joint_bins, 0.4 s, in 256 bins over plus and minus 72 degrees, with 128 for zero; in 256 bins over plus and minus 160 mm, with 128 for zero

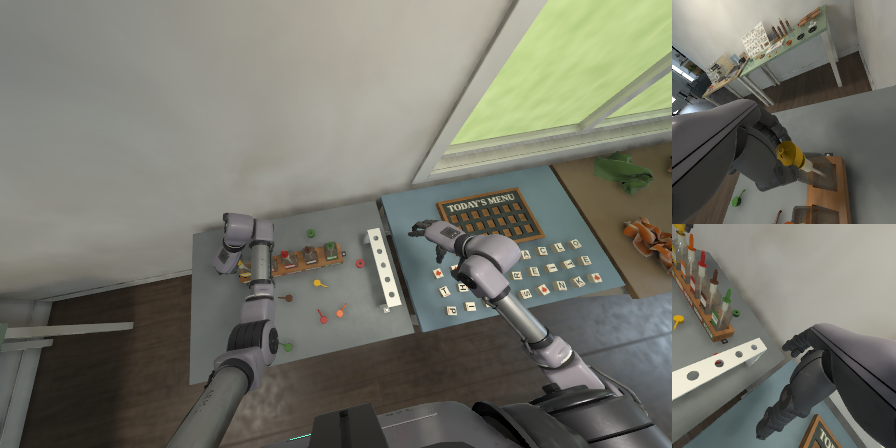R joints -27 42 131 35 -58 1, 350 -330 1091, 0 0 -100, 91 42 0, 96, tips 15 -12 123, 26 105 124, 5 106 125, -16 106 122, -40 102 103. L joints 20 -7 62 -37 -104 124, 452 313 981, 0 0 -100, 54 -84 0, 30, tips 15 -23 124, 22 -69 125, 5 -68 125, -12 -43 56, -28 -39 51. Torso joints 702. Base. Camera 215 -11 1789, 35 -7 -93, -20 -98 0

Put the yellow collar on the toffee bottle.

127 129 128 128 129 128 255 128 128 128 128 128 128 128 128 128 128 128 128 128 128 128 146 135 100 163 117 187 40 129 127 127 128 128 128 128 128 128 128 128 128 128 128 128 128 128 128 128
